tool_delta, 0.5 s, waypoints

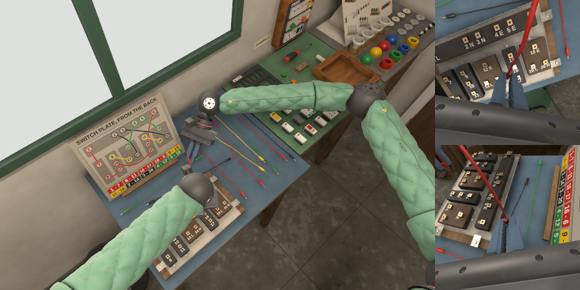R -77 930 502, -32 64 -69, -90 0 43, 7. L -43 893 314, -2 99 14, 99 0 14, 7. Base. Camera 1028, 2 86 52, 100 -2 0

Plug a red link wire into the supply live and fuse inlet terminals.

R600522608510495490493 L451417511521544443493 B500500500
